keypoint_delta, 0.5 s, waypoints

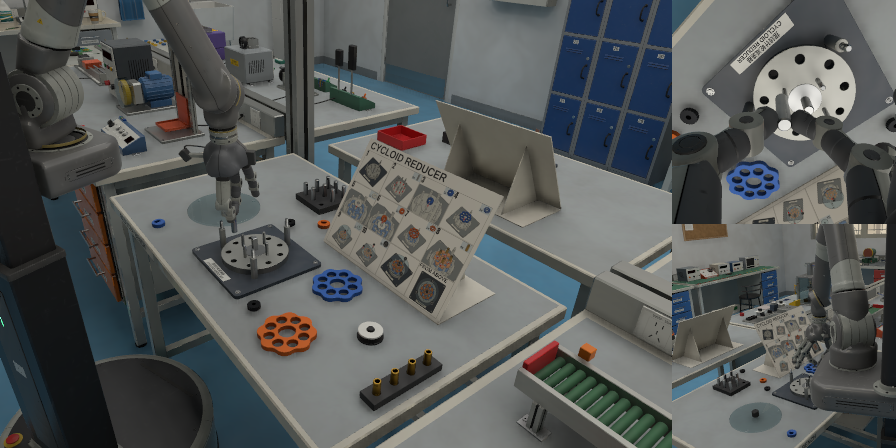R -231 561 1072, 1 100 5, 10 -5 99, 8, tips 0 -17 175, 30 100 175, 0 15 177, -30 100 175. Base. Camera 722, 1 48 87, 100 -2 0

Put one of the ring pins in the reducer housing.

R496556491498499509498500492t500510496i500500500m500484494r500500500 B500500500
